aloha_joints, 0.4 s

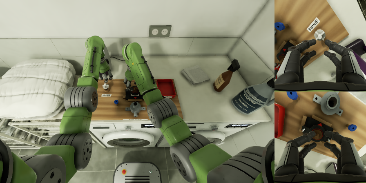R joints -24 28 39 44 120 147 27, 582 22 141, -1 -1 -100, -46 89 0, 23, tips 18 -20 146, 18 19 145, -18 19 145, -18 -20 146. L joints 2 31 51 19 45 -127 -92, 651 213 136, 0 0 -100, 71 71 0, 22, tips 18 19 147, 18 -19 146, -18 -19 147, -18 19 147. Torso joints 802. Base. Head 0 54. Camera 110 2 743, 58 0 -82, 0 -100 0
[0.027, 0.549, 0.890, 0.338, 0.785, -2.210, -1.597, 0.17, 0.018, 0.019, 0.147, 0.018, -0.019, 0.146, -0.018, -0.019, 0.147, -0.018, 0.019, 0.147, -0.416, 0.495, 0.687, 0.770, 2.097, 2.572, 0.465, 0.18, 0.018, -0.020, 0.146, 0.018, 0.019, 0.145, -0.018, 0.019, 0.145, -0.018, -0.020, 0.146, 0.802, 0.000, 0.000, 0.000, -0.001, 0.950]

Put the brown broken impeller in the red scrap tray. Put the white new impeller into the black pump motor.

[0.028, 0.549, 0.891, 0.337, 0.787, -2.211, -1.597, 0.18, 0.018, 0.019, 0.147, 0.018, -0.019, 0.147, -0.018, -0.020, 0.146, -0.018, 0.020, 0.147, -0.401, 0.640, 0.561, 0.689, 2.228, 2.406, 0.269, 0.11, 0.018, -0.019, 0.147, 0.018, 0.019, 0.147, -0.018, 0.020, 0.147, -0.018, -0.019, 0.147, 0.802, 0.000, 0.000, 0.000, -0.001, 0.950]
